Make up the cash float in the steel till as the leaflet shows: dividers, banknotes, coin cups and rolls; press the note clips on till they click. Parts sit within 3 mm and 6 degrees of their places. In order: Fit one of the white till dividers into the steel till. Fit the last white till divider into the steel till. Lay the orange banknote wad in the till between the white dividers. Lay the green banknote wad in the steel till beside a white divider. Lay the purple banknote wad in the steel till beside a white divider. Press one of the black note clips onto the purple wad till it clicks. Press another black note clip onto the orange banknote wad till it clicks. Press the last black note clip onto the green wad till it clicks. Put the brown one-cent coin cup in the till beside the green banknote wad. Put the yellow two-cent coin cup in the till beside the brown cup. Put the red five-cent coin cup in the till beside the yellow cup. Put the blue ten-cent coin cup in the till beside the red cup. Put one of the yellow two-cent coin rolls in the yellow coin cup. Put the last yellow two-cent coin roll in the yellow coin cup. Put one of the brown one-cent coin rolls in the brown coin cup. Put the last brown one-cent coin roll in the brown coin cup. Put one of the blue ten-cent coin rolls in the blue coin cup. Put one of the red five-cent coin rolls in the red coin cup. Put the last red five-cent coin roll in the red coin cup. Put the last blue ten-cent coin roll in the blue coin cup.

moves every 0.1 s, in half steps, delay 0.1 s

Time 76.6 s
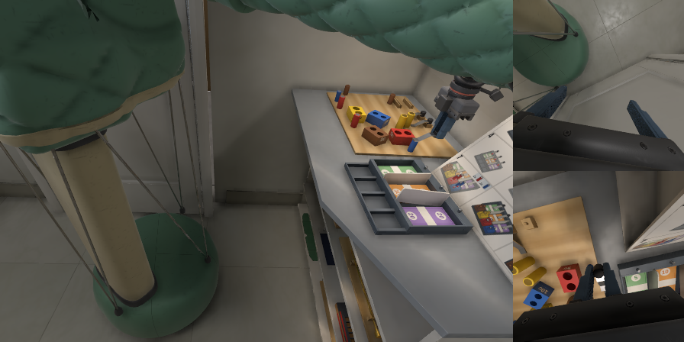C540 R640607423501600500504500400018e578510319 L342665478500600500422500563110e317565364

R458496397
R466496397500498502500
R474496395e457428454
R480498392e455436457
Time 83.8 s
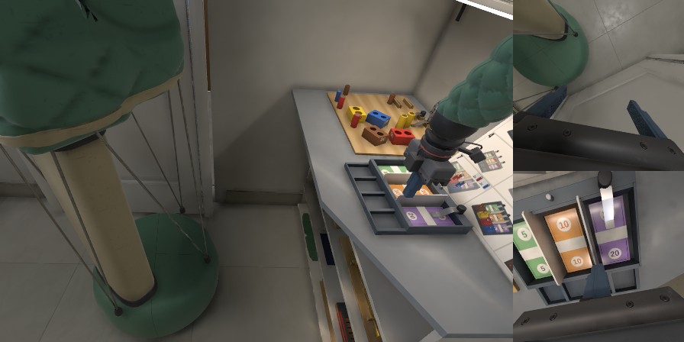C540 R602615374500600500506500400000e555472298 L342665478500600500422500563110e317565364

R543486572498500500534
R552496585
R557498590
R558498593
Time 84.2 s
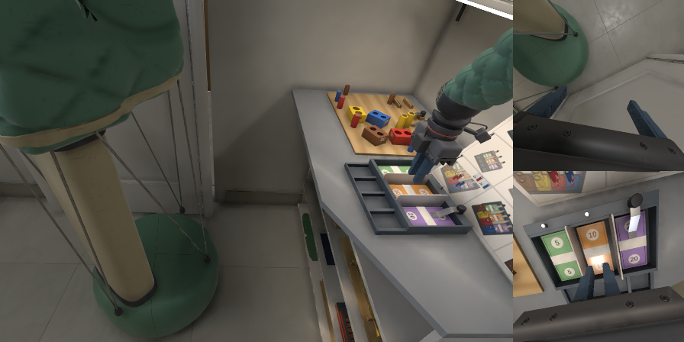C540 R612612389500600500506500400034e564484303 L342665478500600500422500563110e317565364

R556498594
R556496592500502500500
R553496588
R553496588
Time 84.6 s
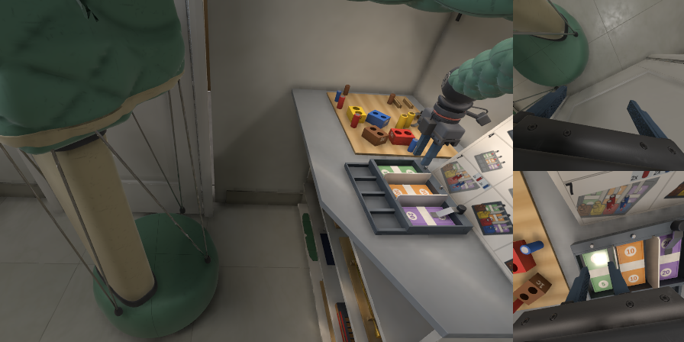C540 R624612409499600500505500400034e573501312 L342665478500600500422500563110e317565364

R556496592
R555498590
R555498588e535570566
R554498586e535560572
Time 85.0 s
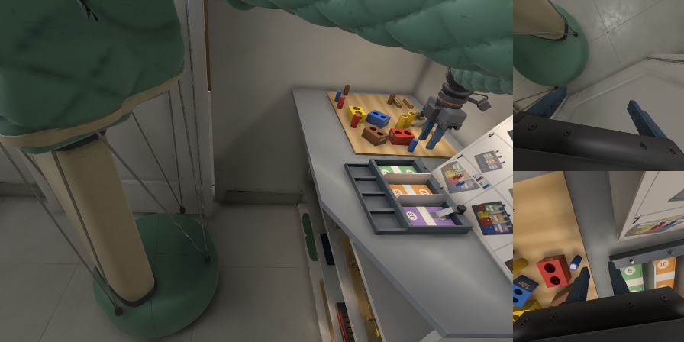C540 R637613428499600500505500400034e582518326 L342665478500600500422500563110e317565364

R555498588e532562577
R553502588500502498500e529562582
R553504590
R555502590
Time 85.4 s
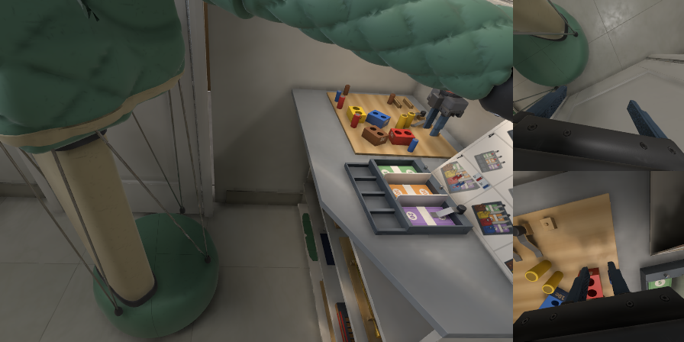C540 R649613448499600500504500400034e589532345 L342665478500600500422500563110e317565364

R554502586
R552502585
R549502581
R542500568e513522585
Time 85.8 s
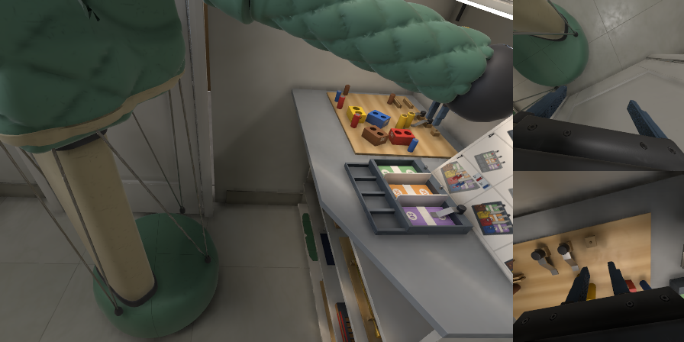C540 R661615467499600500504500400034e593541366 L342665478500600500422500563110e317565364

R533500554e510512570
R523498538
R514498524
R507498511
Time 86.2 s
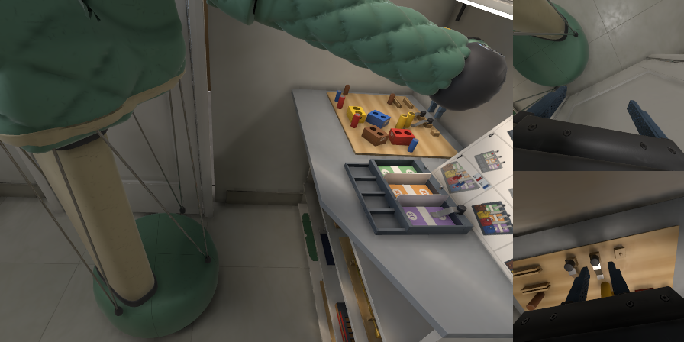C540 R668615477499600500504500400034e595543378 L342665478500600500422500563110e317565364

hold
hold
hold
hold
hold
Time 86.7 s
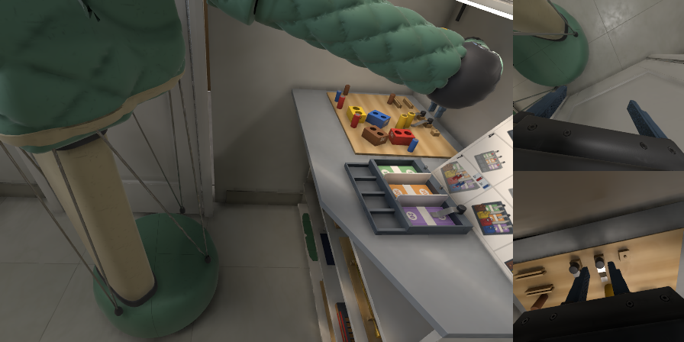C540 R669616478499600500504500400034e595543378 L342665478500600500422500563110e317565364

R495494497
hold
R495494497
hold
hold
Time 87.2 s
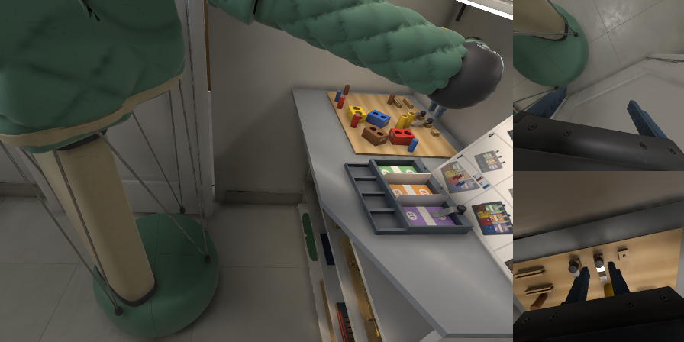C540 R668615478499600500504500400034e595543377 L342665478500600500422500563110e317565364

R500510498502502498500
R500524498502504498500
R498530498
R498528500
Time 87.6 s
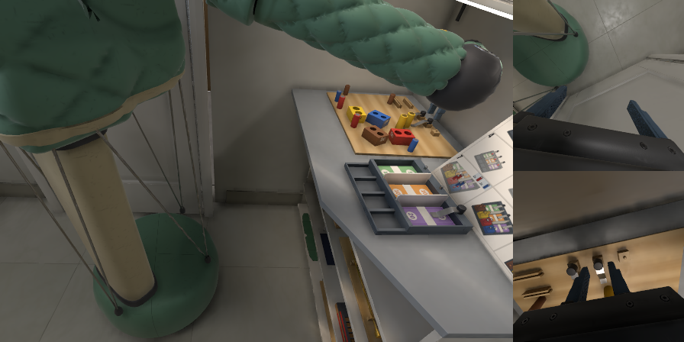C540 R669619478500600500502500400034e594545378 L342665478500600500422500563110e317565364

R498518500
R496510501
hold
hold
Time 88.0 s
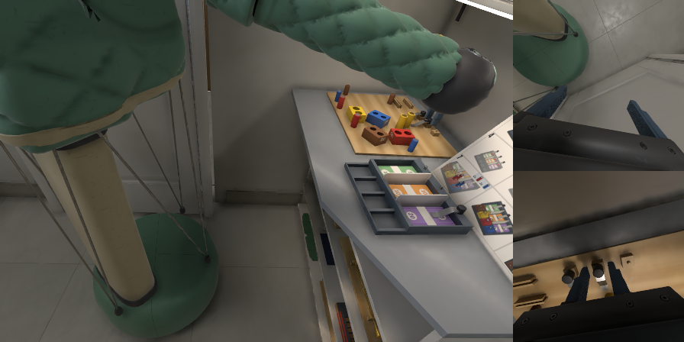C540 R669624478500600500502500400034e594546378 L342665478500600500422500563110e317565364

R498496500500500500466
hold
hold
hold
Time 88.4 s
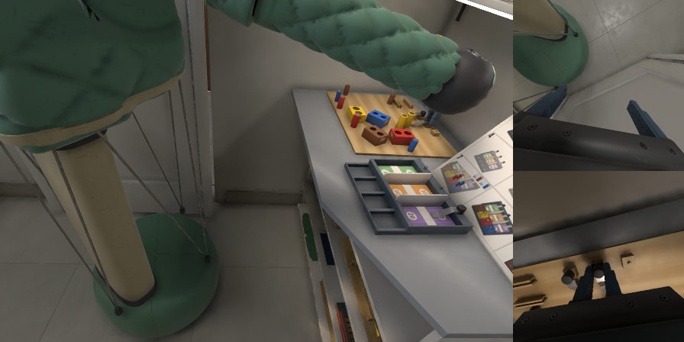C540 R669624478500600500502500400018e594546378 L342665478500600500422500563110e317565364

hold
hold
R498466498
R498436498
R497418497
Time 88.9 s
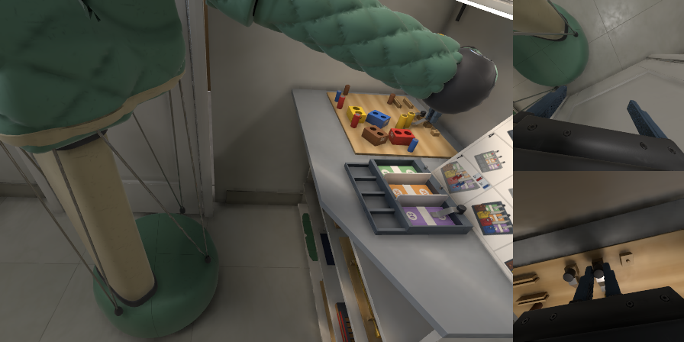C540 R669618478500600500502500400018e595544377 L342664478500600500422500563110e317565364

R494420491e507470484
R485440471e502470465
R476462448
R464484422
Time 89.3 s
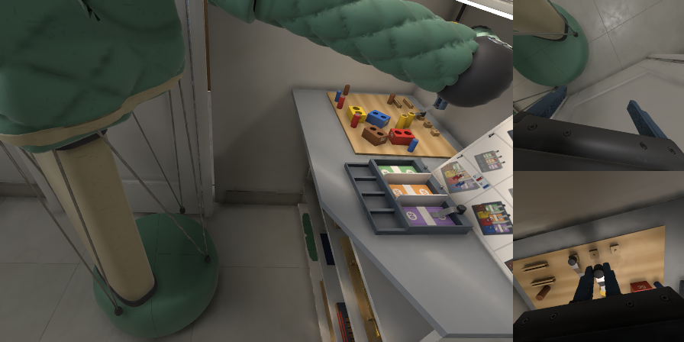C540 R666606472501600500502500400018e595538368 L342665478500600500422500563110e317565364

R454496408500498500500
R449500401
R447500401500498502500
R446500399
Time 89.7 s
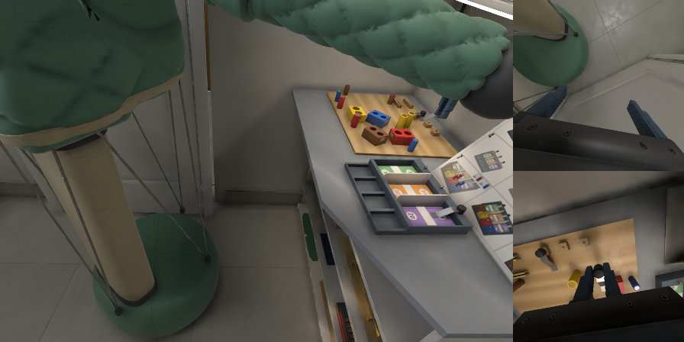C540 R656606451501600500503500400018e590531346 L342664478500600500422500563110e317565364

R449500403
R449500403
R451500402498498502500
R453500400
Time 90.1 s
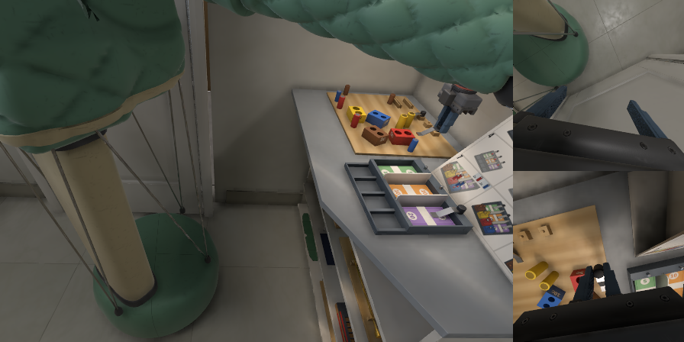C540 R646607430501600500504500400018e582518327 L342665478500600500422500563110e317565364

R452500398500498500500
R457500399
R458500399
R465500399e457430448
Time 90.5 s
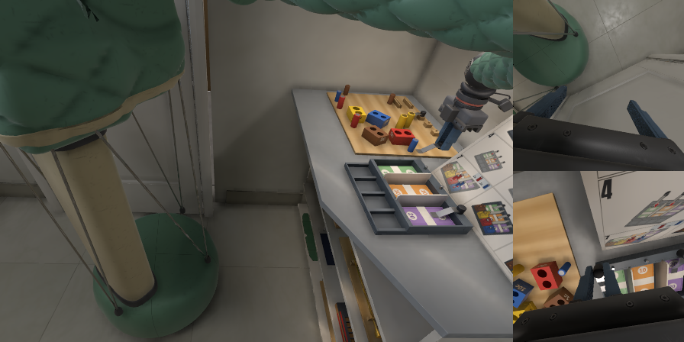C540 R636607408501600500505500400018e573500312 L342665478500600500422500563110e317565364

R472502402500498502500
R479506415
R486510429
R492512455
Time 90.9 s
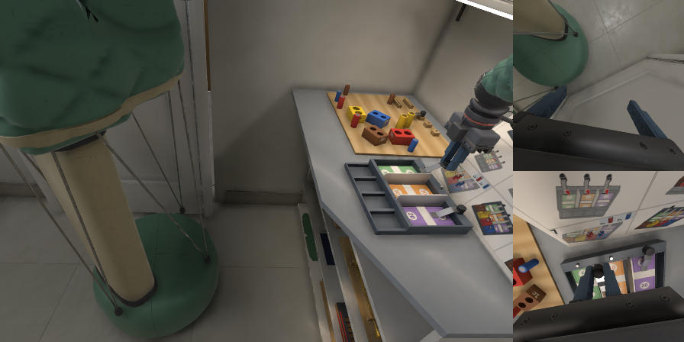C540 R632609389500600501506501400018e566489305 L342665478500600500422500563110e317565364

R495510470
R497504486
hold
hold
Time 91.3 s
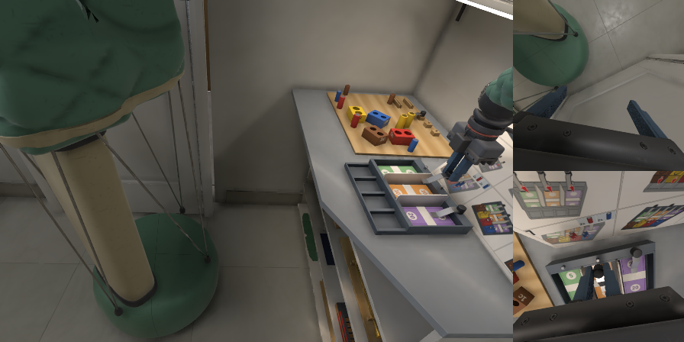C540 R631611385500600501506501400018e565487304 L342665478500600500422500563110e317565364

hold
hold
R501498504
R501500506
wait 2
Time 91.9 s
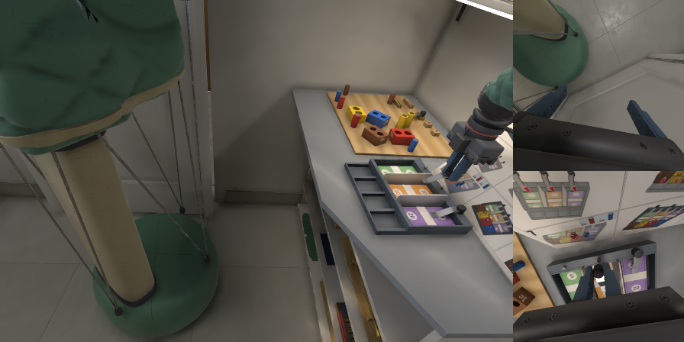C540 R632611386500600501506501400018e565487304 L342665478500600500422500563110e317565364

hold
R500514500
R502530498
R500532500
R498524502
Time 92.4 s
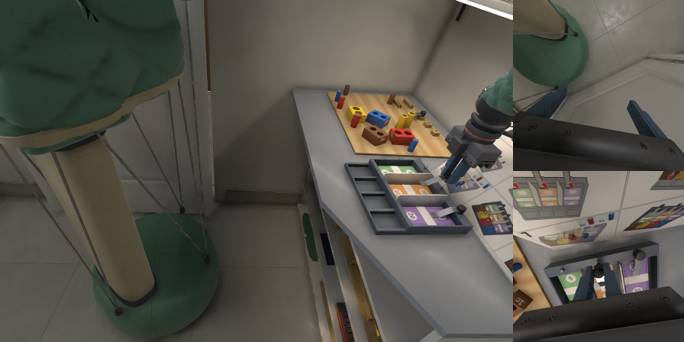C540 R632616385500600501506501400018e567490305 L342665478500600500422500563110e317565364

R498520502
R498518500
R498516500
R498516500
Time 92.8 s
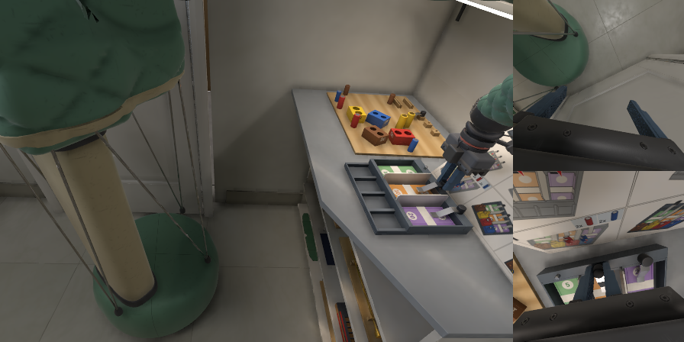C540 R632620385500600501506501400018e568492306 L342665478500600500422500563110e317565364

R498512500
R500516500
hold
hold
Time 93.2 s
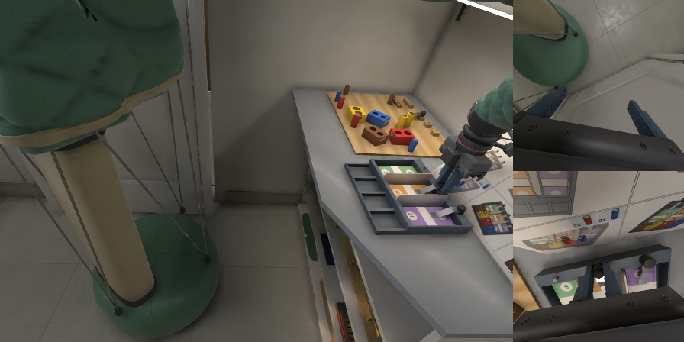C540 R632621386500600501506501400018e568492307 L342665478500600500422500563110e317565364

hold
R500504500
R500494500
R500490500
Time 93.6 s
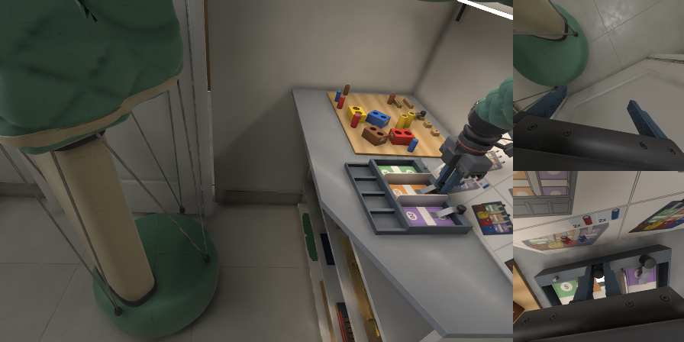C540 R632621386500600501506501400018e568492306 L342665478500600500422500563110e317565364

hold
hold
hold
R500490500500500498510
R500490500500500498506
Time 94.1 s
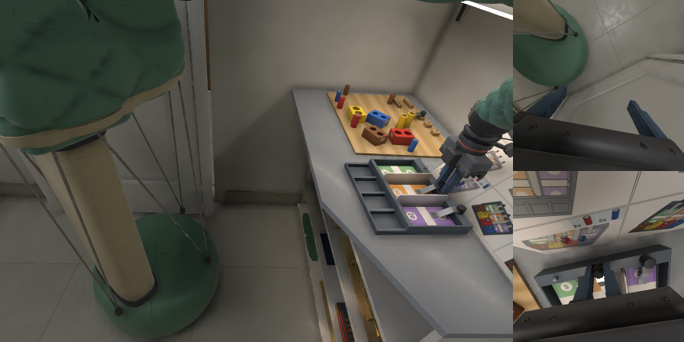C540 R632621386500600501506501400018e568492306 L342664478500600500422500563110e316565364

hold
R498494500
hold
hold
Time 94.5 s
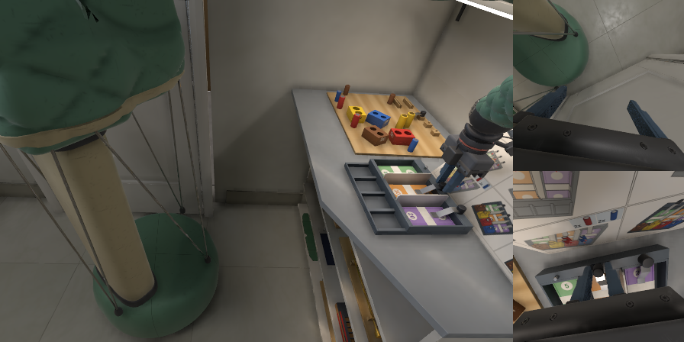C540 R632620385500600501506501400024e568491306 L342665478500600500422500563110e316565364

R498494502
R499472506
R499452515
R503456538
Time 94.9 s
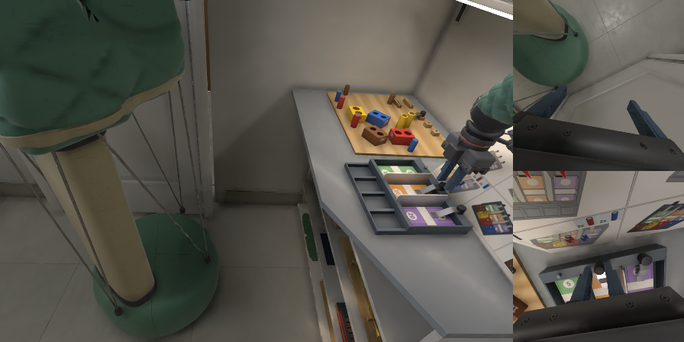C540 R632615387501600501506501400024e567489305 L342664478500600500422500563110e317565364

R505476569498500500511
R513492591
R520500604
R524502607500502500500
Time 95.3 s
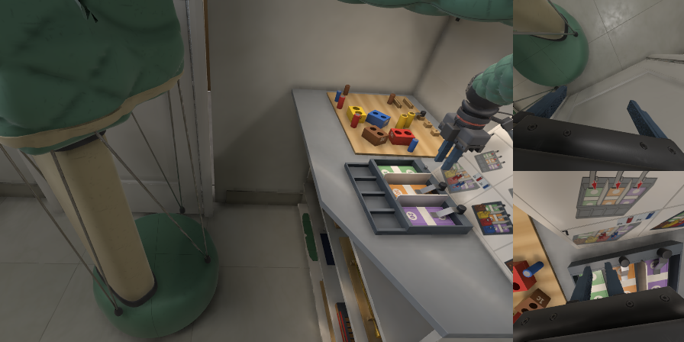C540 R635613404500600500506500400035e573500312 L342665478500600500422500563110e317565364

R528500606
R530500604
R531500602e538574569
R536498603e538568577
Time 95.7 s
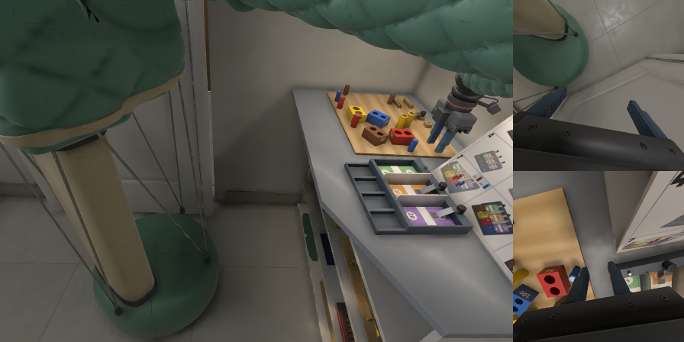C540 R642614427500600500505500400035e582518325 L342665478500600500422500563110e317565364

R537498600502502500500e534562578
R539502598
R539500600
R539498598500500498500
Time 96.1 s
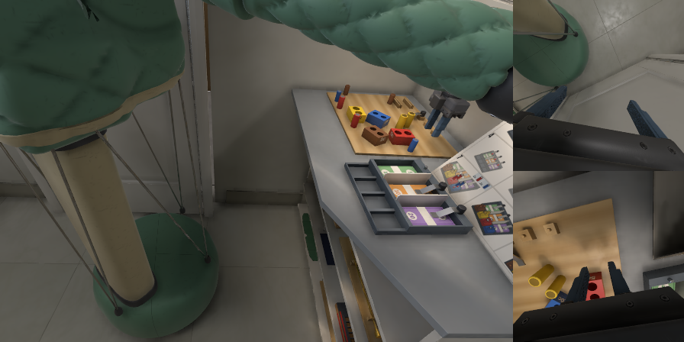C540 R651614449499600501504501400035e589531343 L342665478500600500422500563110e317565364

R541498599
R542498601
R539498598e520534608
R539498598500502498500e517526609
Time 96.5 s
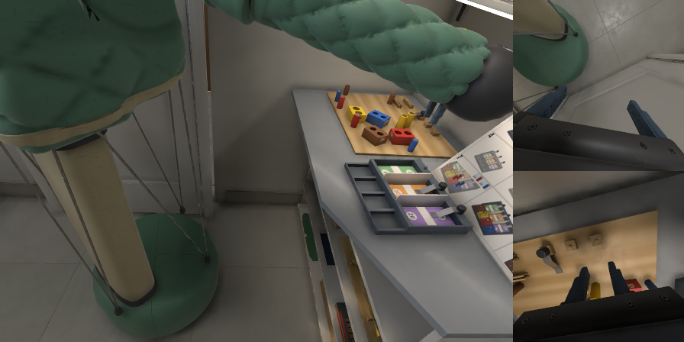C540 R660615470499600500504500400035e593541366 L342665478500600500422500563110e317565364

R537498592e512522608
R527500576
R521498565
R514496544
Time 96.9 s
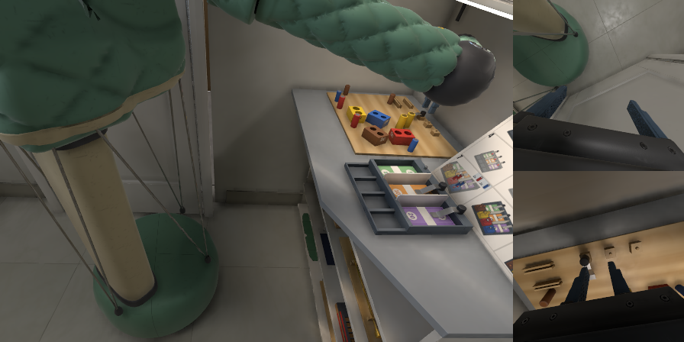C540 R667615488499600500503500400035e595544386 L342665478500600500422500563110e317565364

R509496529
R505496511
R499496504
hold
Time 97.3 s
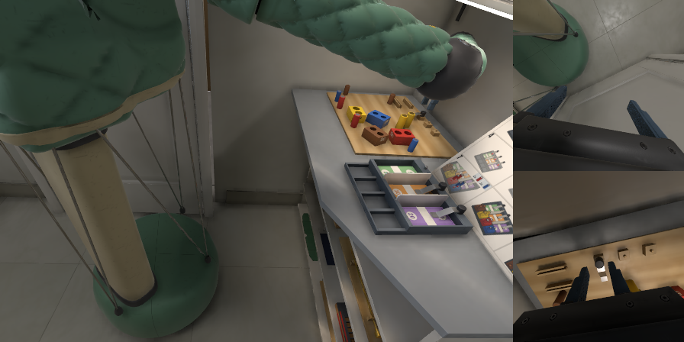C540 R668615492500600500503500400035e595545390 L342665478500600500422500563110e317564364

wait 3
R498496498
R495496497
hold
hold
R498494498
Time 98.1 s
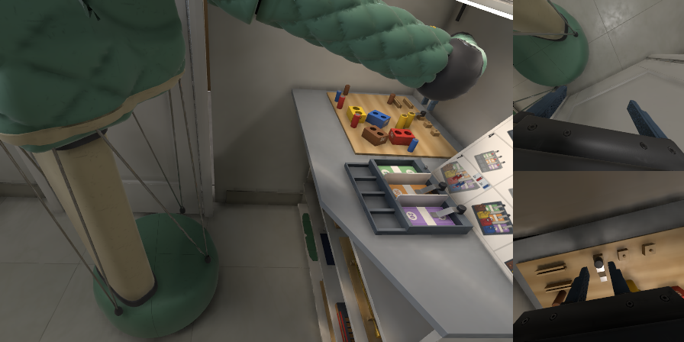C540 R668615492500600500503500400035e595545390 L342665478500600500422500563110e317565364

hold
R498502500
R498514500
R498524498
